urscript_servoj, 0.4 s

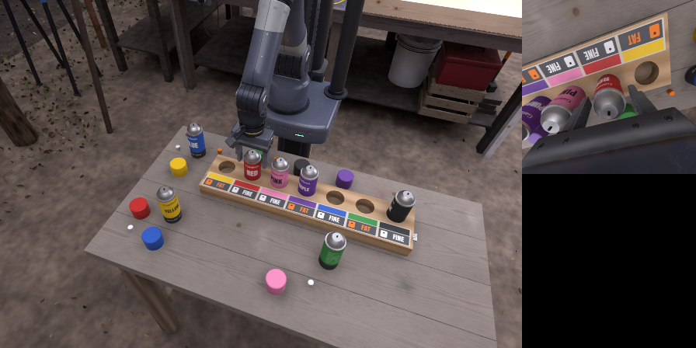R joints 0 27 113 0 40 0, 391 0 106, 0 0 -100, 1 -100 0, 70. Torso joints 554. Base. Camera 1019 262 820, -62 -23 -75, -37 93 2
servoj([0.0001, 0.4713, 1.9745, -0.0020, 0.6962, -0.0043])
rq_move(93)
set_torso([0.554])
set_base([0.000, 0.000, 0.0000])

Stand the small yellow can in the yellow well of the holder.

servoj([0.0024, 0.4208, 1.9632, -0.0025, 0.7585, -0.0063])
rq_move(83)
set_base([0.000, 0.000, -0.0001])
